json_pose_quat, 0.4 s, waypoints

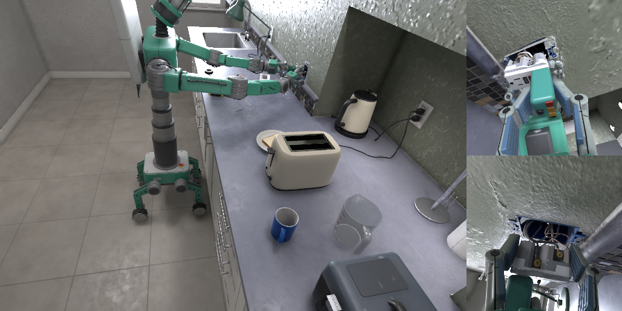R 853 -41 1092, 79 60 12, 6 11 -99, 66. L 785 -31 1109, 93 -36 4, -9 -12 99, 27. Base. Camera 108 -1469 1701, 20 74 -65, 98 -19 8
{"right": {"position": [0.853, -0.041, 1.092], "rotation": [0.678, -0.586, 0.311, -0.315], "gripper": 0.066}, "left": {"position": [0.785, -0.031, 1.109], "rotation": [0.563, 0.600, 0.347, 0.450], "gripper": 0.027}, "base": [0.000, 0.000, 0.000]}

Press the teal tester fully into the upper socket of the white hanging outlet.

{"right": {"position": [0.847, -0.040, 1.094], "rotation": [0.684, -0.583, 0.306, -0.314], "gripper": 0.045}, "left": {"position": [0.783, -0.029, 1.110], "rotation": [0.560, 0.598, 0.350, 0.454], "gripper": 0.010}}
